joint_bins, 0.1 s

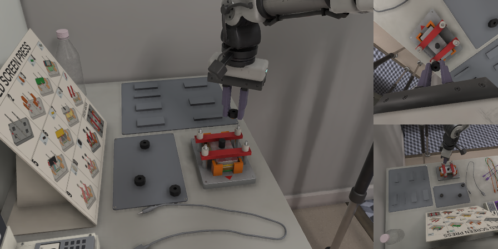R joints -77 109 100 134 83 70 -128, 578 73 868, 0 0 -100, 96 -27 0, 21. Torso joints 623. Base. Camera 619 706 1268, 8 -82 -57, -100 -10 0

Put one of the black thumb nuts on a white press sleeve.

129 129 130 130 129 126 105 31 128 128 128 128
